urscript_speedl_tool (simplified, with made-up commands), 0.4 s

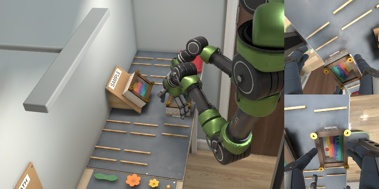R 96 1030 1289, 0 100 0, 97 0 -22, 73, tips 0 -45 146, 12 45 147, -12 45 147. L 52 1029 1150, 0 100 1, -63 0 77, 120, tips 0 69 146, 12 -68 146, -12 -68 147. Base. Camera 1128, -5 63 77, 100 8 0

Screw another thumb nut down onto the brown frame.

right: speedl(in_tool([0.001, 0.000, 0.025, 0.00, 0.00, 0.00]), a=5)
right: rq_move(102)
right: set_thumb([0.000, 0.000, 0.000])
right: set_index([0.000, 0.000, 0.000])
right: set_middle([0.000, 0.000, 0.000])
left: speedl(in_tool([0.000, 0.000, 0.000, 0.00, 0.00, 0.00]), a=5)
left: rq_move(13)
left: set_thumb([0.000, 0.000, 0.000])
left: set_index([0.000, 0.000, 0.000])
left: set_middle([0.000, 0.000, 0.000])
set_base([0.000, 0.000, 0.000])
